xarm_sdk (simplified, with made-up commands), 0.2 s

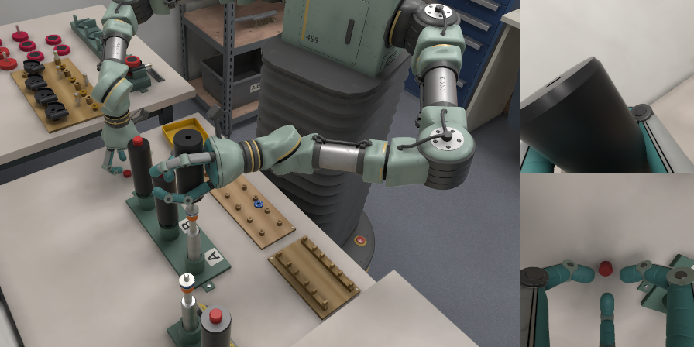R 517 -319 35, 0 0 -100, 41 91 0, 34, tips 0 -25 133, 22 12 133, -22 13 133. L 678 -6 323, 83 -55 1, -55 -83 0, 30, tips 0 -14 123, 19 -14 147, -28 -14 147. Base. Camera 1047 434 871, -61 -39 -69, -59 81 7
right.set_servo_cartesian([517.0, -319.5, 35.1, 179.9, 0.0, 155.8])
right.set_gripper_position(205)
right.move_thumb(0.0, -25.3, 132.5)
right.move_index(21.7, 12.4, 132.7)
right.move_middle(-21.7, 12.5, 132.9)
left.set_servo_cartesian([677.5, -5.8, 323.1, 13.1, -89.4, 133.3])
left.set_gripper_position(180)
left.move_thumb(0.0, -14.3, 122.9)
left.move_index(18.7, -13.7, 146.9)
left.move_middle(-28.3, -14.2, 146.9)
base.move(0.0, 0.0, 0.0)

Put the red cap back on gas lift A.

right.set_servo_cartesian([517.0, -319.6, 17.5, 179.9, 0.0, 155.8])
right.set_gripper_position(203)
right.move_thumb(0.0, -24.8, 132.5)
right.move_index(21.4, 12.0, 132.6)
right.move_middle(-21.7, 12.6, 132.8)
left.set_servo_cartesian([676.9, -5.6, 306.5, 34.7, -89.7, 111.7])
left.set_gripper_position(218)
left.move_thumb(0.0, -28.0, 110.3)
left.move_index(18.1, 1.8, 144.6)
left.move_middle(-31.6, -5.8, 146.1)
